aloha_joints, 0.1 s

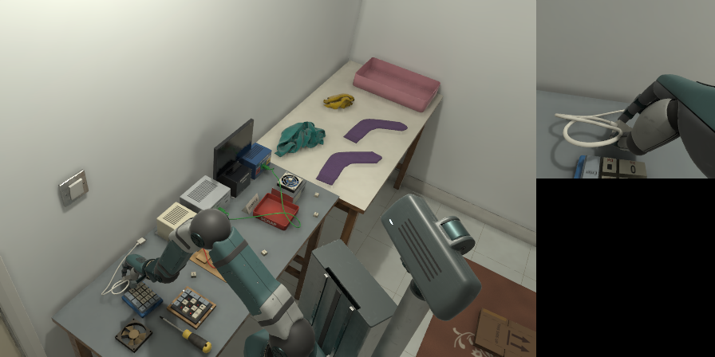R joints 67 47 112 -30 30, 327 -544 45, 39 -15 -91, -1 -99 16, 6, tips 15 31 125, 16 62 126, 7 44 64. Torso joints 617. Base. Camera 500 415 1388, -43 -60 -68, -86 50 10
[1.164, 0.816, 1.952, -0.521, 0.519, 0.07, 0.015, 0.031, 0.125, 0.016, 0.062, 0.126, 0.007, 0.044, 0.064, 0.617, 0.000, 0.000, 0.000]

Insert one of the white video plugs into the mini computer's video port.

[1.233, 0.881, 2.015, -0.802, 0.822, 0.00, 0.016, 0.042, 0.122, 0.017, 0.051, 0.122, 0.007, 0.045, 0.062, 0.617, 0.000, 0.000, 0.000]
